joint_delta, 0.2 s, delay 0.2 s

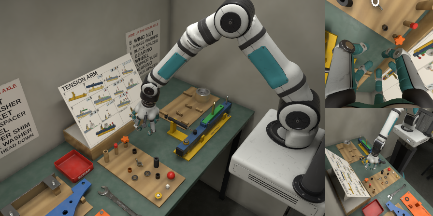R joints -15 38 106 -14 24 47, 615 119 136, 22 -5 -97, 91 -34 22, 63, tips 0 -49 146, 23 -7 146, 20 28 146, -20 28 146, -24 -7 146. Torso joints 834. Base. Camera -17 802 953, 49 -62 -61, -78 -63 2

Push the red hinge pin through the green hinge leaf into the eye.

R436525511120419892499t500500500i500500500m500500500r500500500l500500500
